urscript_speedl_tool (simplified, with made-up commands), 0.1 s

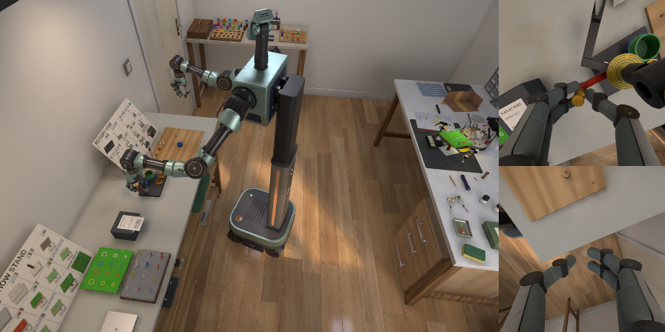R -435 1173 1653, 0 100 0, -88 0 48, 17, tips 0 -18 146, 12 16 147, -12 16 147. L -582 1248 953, -14 99 6, 62 4 78, 5, tips 0 13 146, 12 -11 147, -12 -9 146. Base. Camera 1384, 0 75 66, 100 0 0

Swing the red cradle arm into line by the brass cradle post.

right: speedl(in_tool([0.000, 0.000, 0.000, 0.00, 0.00, 0.00]), a=5)
right: rq_move(219)
right: set_thumb([0.000, 0.000, 0.000])
right: set_index([0.000, 0.000, 0.000])
right: set_middle([0.000, 0.000, 0.000])
left: speedl(in_tool([0.000, 0.000, 0.000, 0.00, 0.00, 0.00]), a=5)
left: rq_move(245)
left: set_thumb([0.000, 0.031, 0.011])
left: set_index([0.000, -0.030, 0.010])
left: set_middle([0.000, -0.020, 0.010])
set_base([0.000, 0.000, 0.00])
